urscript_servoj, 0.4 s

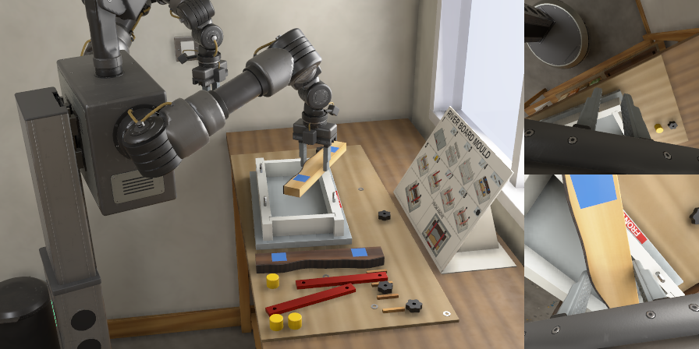R joints 111 -6 -128 77 -55 29 -43, 572 -22 1030, 0 -1 -100, 61 -79 0, 57. L joints 131 45 -117 134 -73 22 118, 396 292 1136, 0 0 -100, 85 53 0, 29. Torso joints 805. Base. Camera -255 -1592 1904, 35 82 -45, 91 -41 -4
servoj([1.9421, -0.1018, -2.2326, 1.3411, -0.9615, 0.5133, -0.7568]) # right
rq_move(124) # right
servoj([2.2791, 0.7858, -2.0335, 2.3450, -1.2738, 0.3901, 2.0602]) # left
rq_move(188) # left
set_torso([0.805])
set_base([0.000, 0.000, 0.0000])

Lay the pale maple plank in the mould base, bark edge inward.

servoj([1.9186, -0.2349, -2.1639, 1.2416, -1.0209, 0.5247, -1.2372]) # right
rq_move(147) # right
servoj([2.2775, 0.7835, -2.0328, 2.3466, -1.2720, 0.3881, 2.0643]) # left
set_torso([0.806])
set_base([0.000, 0.000, 0.0001])
